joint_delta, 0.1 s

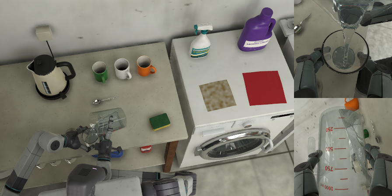R joints 21 27 -74 115 -73 -89 -71, 459 -79 167, 97 -22 7, 15 35 -93, 108, tips 0 -62 147, 12 62 148, -12 63 147. L joints 18 33 -30 114 -119 66 -126, 442 17 51, 22 -68 -70, -95 -31 0, 67, tips 0 45 145, 12 -39 146, -12 -39 146. Torso joints 261. Camera -164 -138 1663, 43 -9 -90, -18 -98 1

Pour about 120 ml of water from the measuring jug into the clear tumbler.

R502500499498496500493485t500537500i500471502m500469503 L500500500500501500500485t500473495i500522496m500522496
